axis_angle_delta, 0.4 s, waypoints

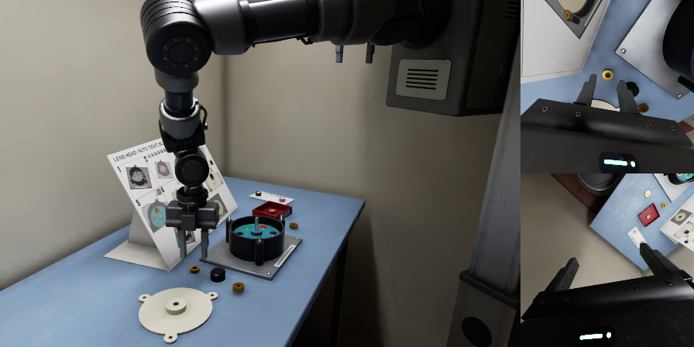R 456 -22 488, 0 0 -100, 0 100 0, 110. L 290 564 48, 0 0 -100, -53 -85 0, 38. Base. Camera -454 808 479, 84 -47 -29, -48 -88 2

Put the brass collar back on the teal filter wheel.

right position: 0.0 0.0 0.0
left position: 0.1 0.0 -3.3; rotation: -0.89 -0.36 0.26 0.3
base: 0.0 0.0 -0.1
